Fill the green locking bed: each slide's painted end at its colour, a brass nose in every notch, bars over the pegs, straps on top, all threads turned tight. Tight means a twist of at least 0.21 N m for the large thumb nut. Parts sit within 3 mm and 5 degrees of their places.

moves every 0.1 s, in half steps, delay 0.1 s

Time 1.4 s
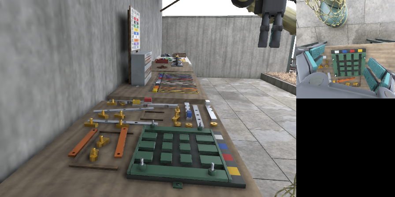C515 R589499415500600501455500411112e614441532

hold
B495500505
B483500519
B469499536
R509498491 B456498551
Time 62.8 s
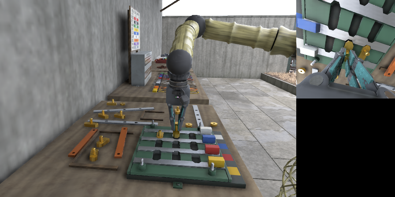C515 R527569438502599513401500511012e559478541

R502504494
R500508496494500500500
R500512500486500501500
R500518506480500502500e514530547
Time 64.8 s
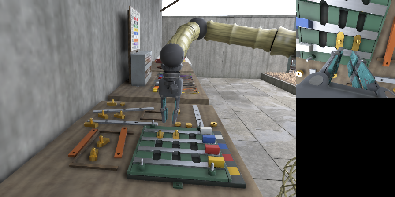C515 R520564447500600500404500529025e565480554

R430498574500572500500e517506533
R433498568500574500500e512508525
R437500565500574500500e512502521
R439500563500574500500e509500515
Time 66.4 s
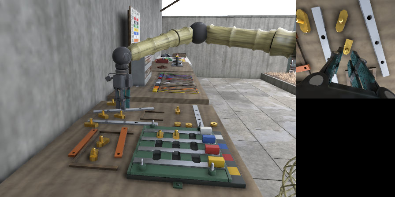C515 R471570500500600500552500586025e569484563

R502498498
hold
hold
hold
R502510498
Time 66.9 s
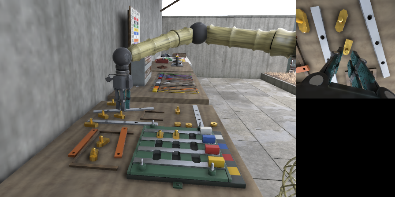C515 R471571500499600500551500586025e569485563

R502520498500500498500
R500526498
R500524500
R500518500
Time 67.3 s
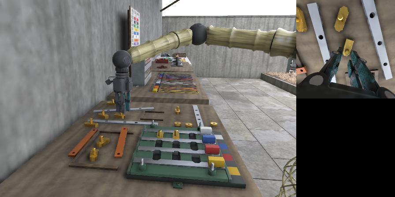C515 R471574500500600500551500586025e569487562

R500514500
R502510498
R502506498
hold
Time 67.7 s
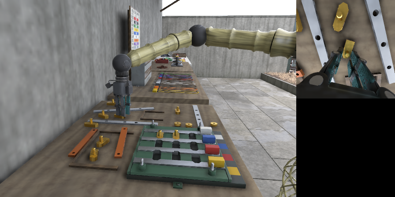C515 R471578500500600500551500586025e568488562

hold
R500498500500498500475
hold
R500500500500500500500
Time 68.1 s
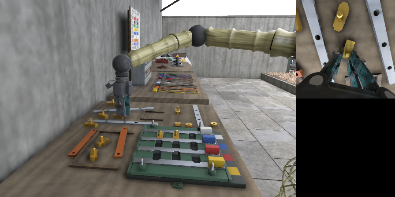C515 R471578500500600500551500586013e568488562

hold
R502496498
R502476498
R504450496500498500500
R512424479500490500500
